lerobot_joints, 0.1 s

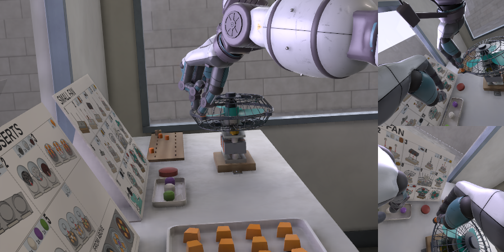R joints 144 25 -97 108 71 -98 109, 741 12 191, 0 0 -100, 88 -48 0, 0, tips 20 52 152, 27 65 154, 9 54 81. L joints 133 64 -89 116 89 -38 8, 744 144 205, 24 -26 -94, -62 70 -35, 0, tips 21 -44 153, 24 -72 155, 8 -54 93. Torso joints 278. Base. Camera 707 1263 386, 5 -98 -20, -100 -4 -5
{"right_j1.pos": 144.1, "right_j2.pos": 25.1, "right_j3.pos": -97.3, "right_j4.pos": 108.1, "right_j5.pos": 70.5, "right_j6.pos": -98.1, "right_j7.pos": 108.7, "right_grip.pos": 0, "right_thumb_x.pos": 20.5, "right_thumb_y.pos": 52.0, "right_thumb_z.pos": 152.1, "right_index_x.pos": 27.0, "right_index_y.pos": 64.5, "right_index_z.pos": 154.3, "right_middle_x.pos": 8.8, "right_middle_y.pos": 54.3, "right_middle_z.pos": 81.3, "left_j1.pos": 133.0, "left_j2.pos": 63.8, "left_j3.pos": -89.4, "left_j4.pos": 116.4, "left_j5.pos": 89.0, "left_j6.pos": -37.6, "left_j7.pos": 7.5, "left_grip.pos": 0, "left_thumb_x.pos": 21.3, "left_thumb_y.pos": -44.3, "left_thumb_z.pos": 153.0, "left_index_x.pos": 24.2, "left_index_y.pos": -71.5, "left_index_z.pos": 155.0, "left_middle_x.pos": 8.4, "left_middle_y.pos": -54.4, "left_middle_z.pos": 92.7, "t1.pos": 278.5, "forward.pos": 0.0, "left.pos": 0.0, "turn_left.pos": 0.0}

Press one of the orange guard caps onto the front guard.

{"right_j1.pos": 144.7, "right_j2.pos": 25.1, "right_j3.pos": -96.4, "right_j4.pos": 107.7, "right_j5.pos": 71.4, "right_j6.pos": -98.8, "right_j7.pos": 107.8, "right_grip.pos": 0, "right_thumb_x.pos": 23.8, "right_thumb_y.pos": 73.2, "right_thumb_z.pos": 143.5, "right_index_x.pos": 29.0, "right_index_y.pos": 43.5, "right_index_z.pos": 145.3, "right_middle_x.pos": 8.8, "right_middle_y.pos": 55.3, "right_middle_z.pos": 79.4, "left_j1.pos": 133.0, "left_j2.pos": 63.7, "left_j3.pos": -89.4, "left_j4.pos": 116.4, "left_j5.pos": 89.0, "left_j6.pos": -37.6, "left_j7.pos": 7.5, "left_grip.pos": 0, "left_thumb_x.pos": 21.3, "left_thumb_y.pos": -44.3, "left_thumb_z.pos": 153.0, "left_index_x.pos": 24.3, "left_index_y.pos": -71.6, "left_index_z.pos": 155.0, "left_middle_x.pos": 8.3, "left_middle_y.pos": -54.3, "left_middle_z.pos": 92.7, "t1.pos": 278.6, "forward.pos": 0.0, "left.pos": 0.1, "turn_left.pos": 0.0}
